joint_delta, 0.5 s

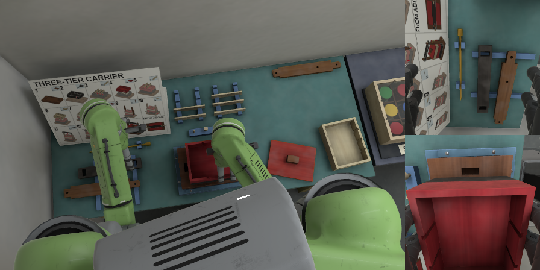R joints -26 -43 53 95 49 -133 -104, 309 -86 132, 0 0 -100, -100 1 0, 119, tips 19 -69 147, 18 66 147, -18 66 147, -18 -67 147. L joints 2 -32 58 87 59 -147 57, 391 210 173, 0 0 -100, -100 0 0, 126, tips 18 74 147, 18 -74 147, -18 -74 147, -18 74 147. Torso joints 835. Base. Camera 94 4 1235, 26 -3 -96, -15 -99 -1

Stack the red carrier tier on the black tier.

R500486532501522468522507t500490497i500511498m500511498r500490499 Li500500500m500500500
